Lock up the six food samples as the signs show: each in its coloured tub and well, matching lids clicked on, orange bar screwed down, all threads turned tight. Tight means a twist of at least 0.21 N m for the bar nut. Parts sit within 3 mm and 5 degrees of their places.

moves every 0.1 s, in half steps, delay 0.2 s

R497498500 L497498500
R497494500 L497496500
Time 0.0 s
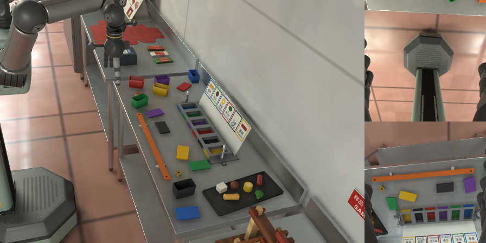C536 R448681572499600500468500595126t500425645i523574647m500574647r477574647e390613525 L439698670500600500533500406126t500576645i523426647m500426647r477426647e367619696

R496486502e505488504 L496486502e503490500
R496474502e505474504 L496474502e503476500
R496462502e505464504 L497462500e504464498
R496452502e502458507 L497452500e502460494
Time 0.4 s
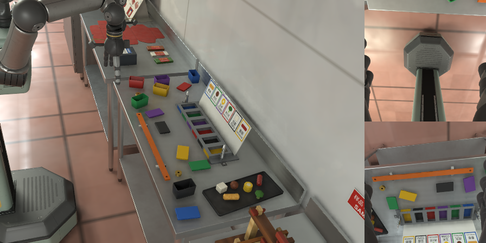C536 R448678572499600500468500595126t500425645i523574647m500574647r477574647e390610525 L439695670500600500533500406126t500576645i523426647m500426647r477426647e366616696

R497446500e499454510 L496446502e501456493
R497452500e501456508 L496454502e501460496
R497458503e503460505 L497458500e504462498
R497460503e505460504 L499460502e504462498
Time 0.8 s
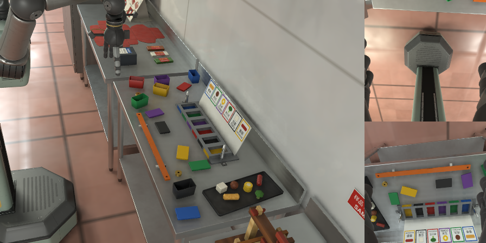C536 R448668572499600500468500595126t500425645i523574647m500574647r477574647e389601526 L438685670500600500533500406126t500576645i523426647m500426647r477426647e366607696

R497458500e505458504 L499458502e504460498
R497456500e503458503 L496458502e504460498
R496456502e505460504 L496458502e503460500
R496458502e505460504 L496458502e504462498
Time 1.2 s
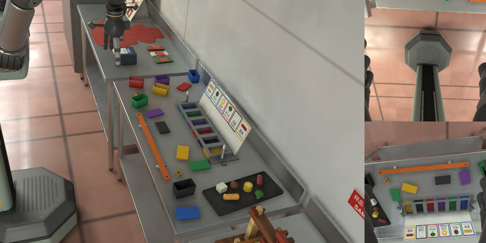C536 R448658572499600500468500595126t500425645i523574647m500574647r477574647e389592526 L439675670500600500533500406126t500576645i523426647m500426647r477426647e366598696

R496460502e506460502 L497460500e504462498
R497456500e505458504 L497458500e504460498
R497454500e503458505 L496456502e503460497
R496458502e503460505 L496456502e503462497
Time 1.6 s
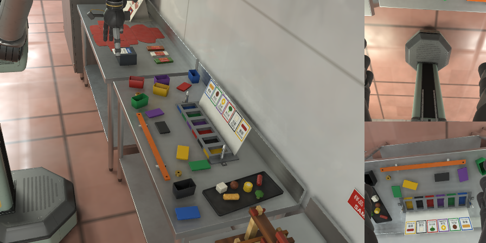C536 R448650572499600500468500595126t500425645i523574647m500574647r477574647e389583526 L439667670500600500533500406126t500576645i523426647m500426647r477426647e366589696

R496460502e505462504 L496460502e504464498
R496466502e507464501 L497466500e506466502
R496478502e508470496 L497478500e507472504
R497490500e508486499
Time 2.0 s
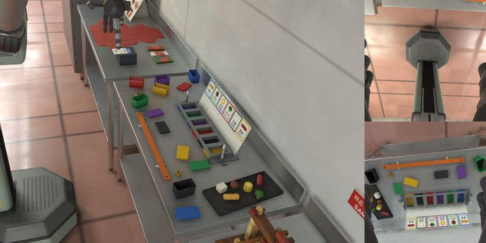C536 R448641572499600500468500595126t500425645i523574647m500574647r477574647e389574526 L439658670500600500533500406126t500576645i523426647m500426647r477426647e366580696

hold
R499498502
hold
hold
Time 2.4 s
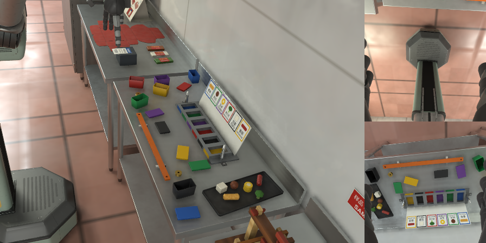C536 R449640572499600500468500595126t500425645i523574647m500574647r477574647e390572525 L439658670500600500533500406126t500576645i523426647m500426647r477426647e367578697

hold
B502501494
B506503485
L499498502 B511504474
B516506464
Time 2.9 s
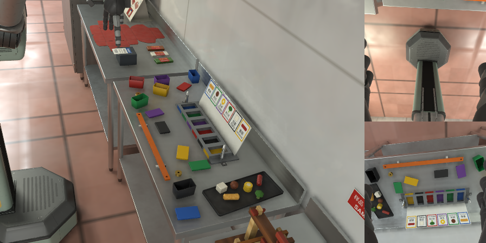C536 R448640570499600500470500595126t500425645i523574647m500574647r477574647e389572524 L440657668500600500531500405126t500576645i523426647m500426647r477426647e369578696

B520507454
B523509445
B526510437
B529510432
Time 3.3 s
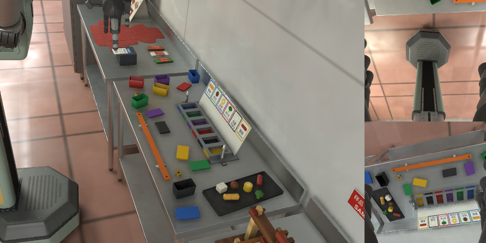C536 R449640561499600500480500598126t500425645i523574647m500574647r477574647e384572521 L452657659500600500520500402126t500576645i523426647m500426647r477426647e388578694

B531510428
B532511423
B533512422
B534512421
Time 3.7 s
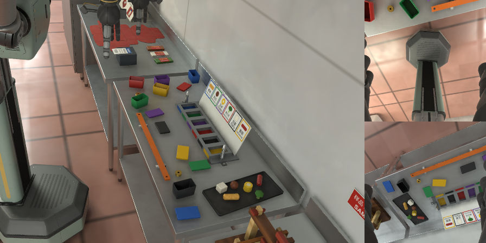C536 R447640542499600500502500600126t500425645i523574647m500574647r477574647e374572516 L471657637500600500499500400126t500576645i523426647m500426647r477426647e415578684

B532511424
B531511425
B530510428
B528510435
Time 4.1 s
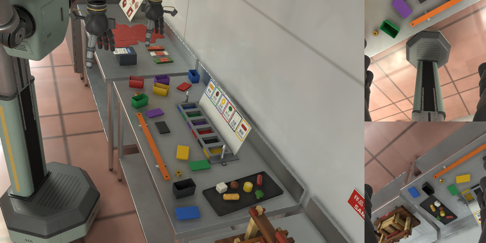C536 R440640522499600500525500597126t500425645i523574647m500574647r477574647e363572514 L486658609500600500475500403126t500576645i523426647m500426647r477426647e443578668

B524509443
B520508451
B516506460
B513505470
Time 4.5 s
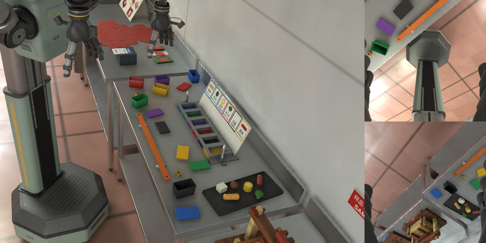C536 R431640507500600501543500590126t500425645i523574647m500574647r477574647e355572514 L492657584500600501457500410126t500576645i523426647m500426647r477426647e461578651

B508503480
B503501491
hold
hold
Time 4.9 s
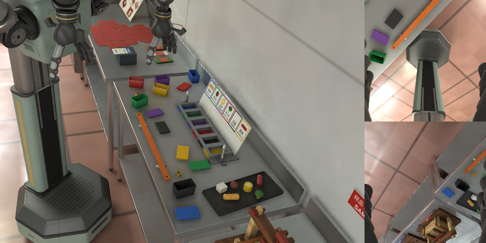C536 R426640501500600501550500586126t500425645i523574647m500574647r477574647e351572514 L494657573500600501450500413126t500576645i523426647m500426647r477426647e466578645

hold
hold
hold
hold
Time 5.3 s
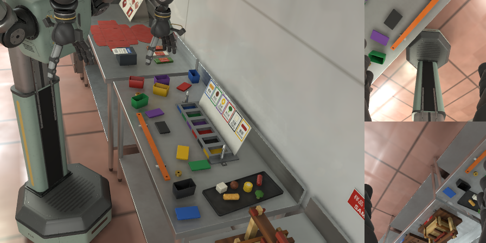C536 R426640501500600501550500586126t500425645i523574647m500574647r477574647e352572515 L493657573500600500450500413126t500576645i523426647m500426647r477426647e466578644

hold
hold
L500528518500490500500t500499500i500501500m500501500r500501500
L506562534500480500500t500495500i500505500m500505500r500505500
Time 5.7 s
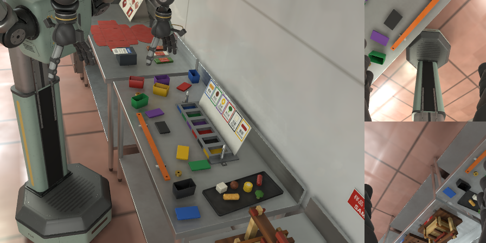C536 R426640501500600501550500586126t500425645i523574647m500574647r477574647e352572515 L493657573500600500450500413126t500576645i523426647m500426647r477426647e466578644

L512588544500470500500t500492500i500508500m500508500r500508500
L514600551500460500500t500490500i500510500m500510500r500510500
L513608556499452502500t500490500i500510500m500510500r500510500
L512606554498448499500t500491500i500504500m500504500r500504500
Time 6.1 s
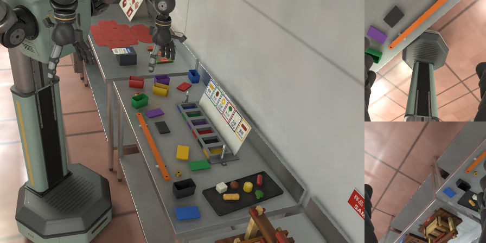C536 R426640501500600501550500586126t500425645i523574647m500574647r477574647e352572515 L495672580500600501466501406119t500570645i523433647m500433647r477433647e477587652

L510608553498444499500i500504500m500504500r500504500e546560536
L510606553500442500500t500499500i500500499m500500499r500500499e540560531
L510606553500438500500t500496502i500506501m500506501r500506501e538564529
L512606554500434500500t500503499i500501500m500501500r500501500
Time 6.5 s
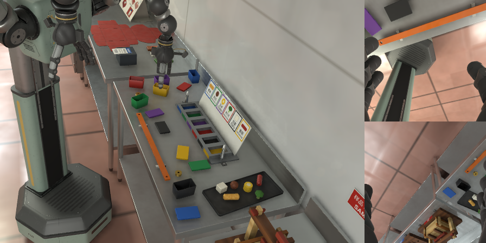C536 R426640501500600501550500586126t500425645i523574647m500574647r477574647e352572515 L498696591500600500506500400103t500560646i523440647m500440647r477440647e488600661

L514602561500432500500t500499499i500502500m500502500r500502500
L517590569500432500500t500495500i500502500m500502500r500502500e529578556
L519576584500430500500t500480501i500510501m500510501r500510501e521574572
L521560593500430497500t500499500i500500499m500500499r500500499
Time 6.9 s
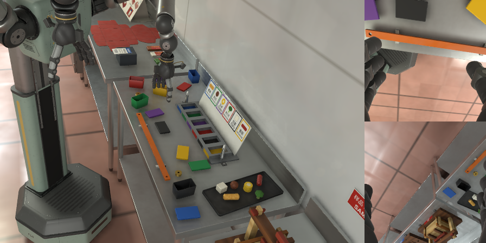C536 R426640501500600501550500586126t500425645i523574647m500574647r477574647e352572515 L501719603499600500553501415100t500561645i523443647m500443647r477443647e495616671

L522542602500430497500t500494500i500503500m500503500r500503500
L525524604500430500500t500508498i500495499m500495499r500495499
L526512606500430500500
L525506607500430500500t500506499
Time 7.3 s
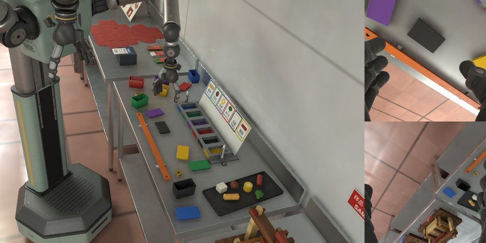C536 R426640502500600501550500586126t500425645i523574647m500574647r477574647e352572515 L507732626500600499592500460089t500553646i523446647m500446647r477446647e494626691

L525502604500432500500e465516585
L527502608503430500500e462516580
L525502607503432500500e460520573
L525502607500432500500e454524574
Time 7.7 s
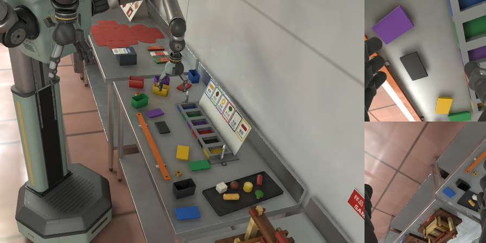C536 R426640502500600501550500586126t500425645i523574647m500574647r477574647e352572515 L513733650500600499599500513097t500558645i523443646m500443646r477443646e487631711

L527500608500430500500
L525500610501432498500
L525502613501432498500
L527502614500432500500
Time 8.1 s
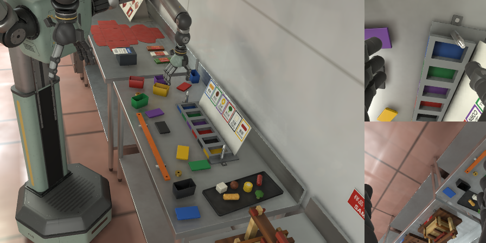C536 R426640502500600501550500586126t500425645i523574647m500574647r477574647e352572515 L519734674500600499579500561098t500559645i523443646m500443646r477443646e475637727

L527502614502432501500
L527502617503434500500
L529502618501438498500
L527502617501442498500
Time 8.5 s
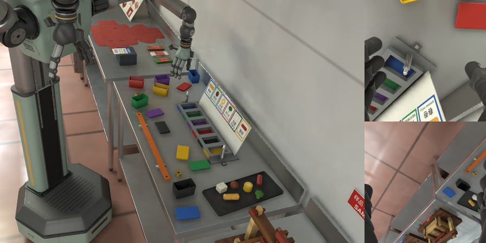C536 R426640502500600501550500586126t500425645i523574647m500574647r477574647e352572515 L525735696500600499544501590098t500559645i523443646m500443646r477443646e466643735

L526502618503446500500
L526500618503448500500
L525500607501456498500
L524500599501464498500
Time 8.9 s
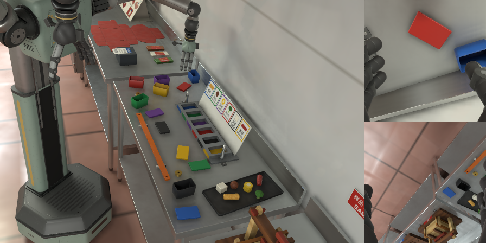C536 R426640502500600500550500586126t500425645i523574647m500574647r477574647e352572514 L531736722499600499502501600098t500559645i523443646m500443646r477443646e464645737

L519500584501472498500
L514498564501480498500
L507498535
L499498510503498500500
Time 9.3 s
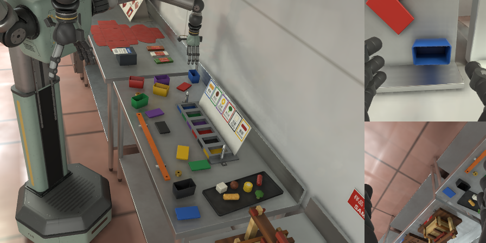C536 R426640502500600500550500586126t500425645i523574647m500574647r477574647e352572514 L537737744500600499474501597098t500559645i523443646m500443646r477443646e467644735

hold
L497496497
L500500497
L513522497
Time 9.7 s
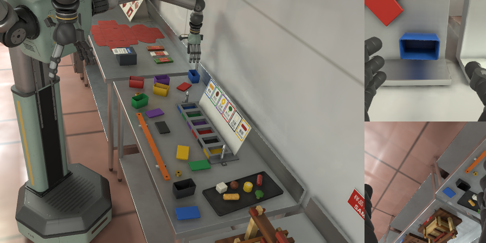C536 R426640502500600500550500586126t500425645i523574647m500574647r477574647e352572514 L537737745500600500473500596098t500559645i523443646m500443646r477443646e468644734

L524550496500498500500
L529572493500496500500
L526584493498494499500
L517582496
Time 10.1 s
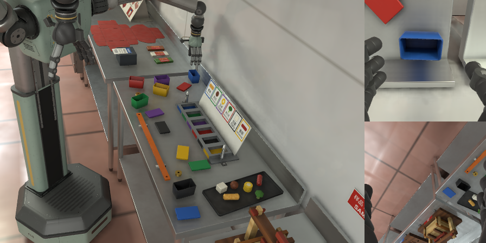C536 R426640502500600500550500586126t500425645i523574647m500574647r477574647e352572514 L541744745500600500472500596098t500559645i523443646m500443646r477443646e476645727

L504574498501498498500e522554464
L498556499
L494540500
L496520499
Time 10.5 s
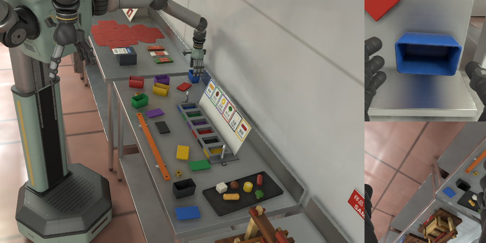C536 R426640502499600500550500586126t500425645i523574647m500574647r477574647e352572514 L544762744499600500470500595098t500559645i523443646m500443646r477443646e482656719

L498504499
hold
hold
hold
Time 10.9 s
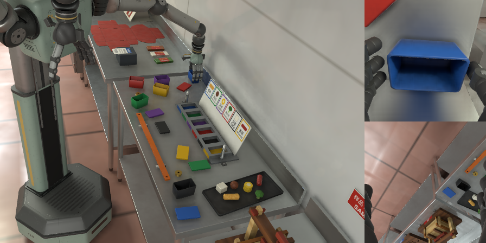C536 R426640502500600500550500586126t500425645i523574647m500574647r477574647e352572514 L544766744500600500469500595098t500559645i523443646m500443646r477443646e482658717

hold
L496494499
L494492498
hold
L496496499
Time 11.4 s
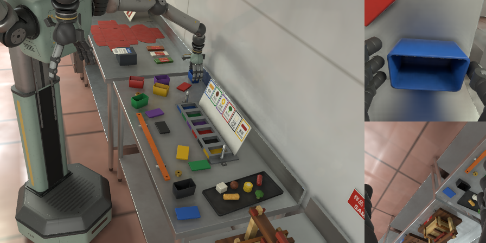C536 R426640502499600500550500586126t500425645i523574647m500574647r477574647e352572514 L544765744500600500470500595098t500559645i523443646m500443646r477443646e482657718

hold
hold
L499498504
L500498506t500497500i500502500m500502500r500502500
L499496504t500493500i500506500m500506500r500506500
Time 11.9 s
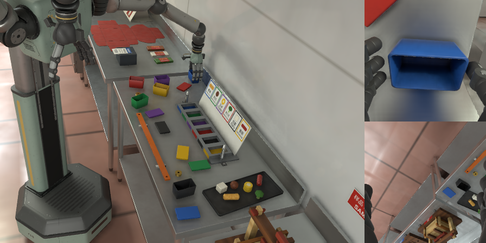C536 R426640502500600500550500586126t500425645i523574647m500574647r477574647e352572514 L544765745500600500469500595098t500559645i523443646m500443646r477443646e482657718

L499496502t500490500i500509500m500509500r500509500
Lt500490500i500511500m500511500r500511500
Lt500492500i500506500m500506500r500506500
Lt500505500i500501500m500501500r500501500
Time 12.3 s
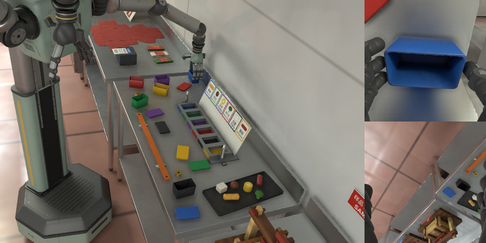C536 R426640502499600500550500586126t500425645i523574647m500574647r477574647e352572514 L545765746500600500469500595085t500552645i523449646m500449646r477449646e482658717

Lt500501500i500501500m500501500r500501500
Lt500496500i500503500m500503500r500503500
L497492497t500492500i500505500m500505500r500505500
L496462489498506499500
L493432474498514499500t500489500i500509500m500509500r500509500
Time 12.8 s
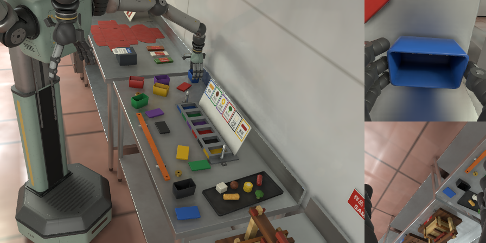C536 R426640502500600500550500586126t500425645i523574647m500574647r477574647e352572514 L545765746500600500469500595083t500553645i523452646m500452646r477452646e482658717

L488424440500528500500
L486434405500544500500
L486448383500556500500i500507500m500507500r500507500
L485462378502562501500r500506500
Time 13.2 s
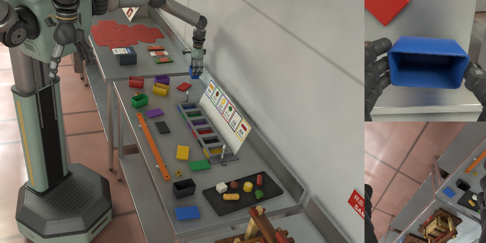C536 R426640502499600500550500586126t500425645i523574647m500574647r477574647e352572514 L544753736501600500486500599081t500553645i523454646m500454646r477454646e476647727

L486468371502570501500
R498500499 L485470375499572502500e516484484
L483470374499572502500e523482475
L485470375500570500500e530484468
